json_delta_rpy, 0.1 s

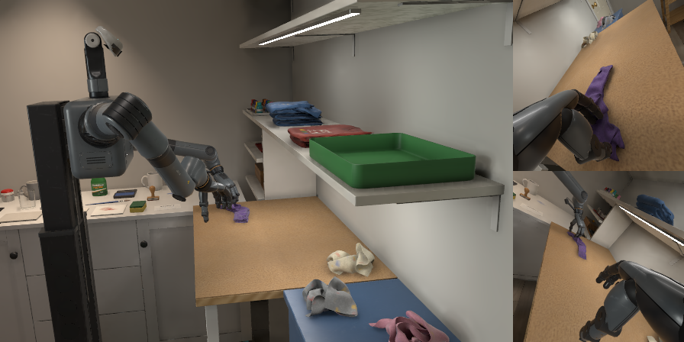R 401 -116 990, 9 14 -99, 58 80 17, 80, tips 17 -2 124, 28 95 124, 6 95 125, -17 95 121. L 477 430 858, 0 1 -100, -63 78 1, 45, tips 17 -16 123, 26 -77 125, 6 -77 125, -15 -77 121. Base. Camera 336 -1633 1463, 14 97 -22, 99 -15 -4

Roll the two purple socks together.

{"right": {"grip": 0.83}}
